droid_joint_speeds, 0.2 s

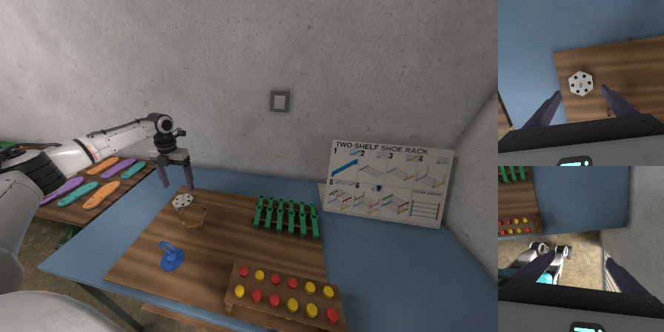R joints 125 73 -88 122 -61 113 -125, 310 -320 320, 0 0 -100, 0 -100 0, 128. L joints 80 67 -77 71 85 -92 18, 485 523 117, 0 0 -100, 25 -97 0, 100. Torso joints 363. Base. Camera 149 39 552, 75 37 -55, 44 -90 0

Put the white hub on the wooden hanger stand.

[0.00, 0.01, 0.00, 0.00, 0.00, 0.00, 0.00, 0.00, -0.23, -0.02, -0.03, -0.02, -0.01, 0.26, 0.00, 0.22, 0.000, 0.000, 0.000, 0.00]
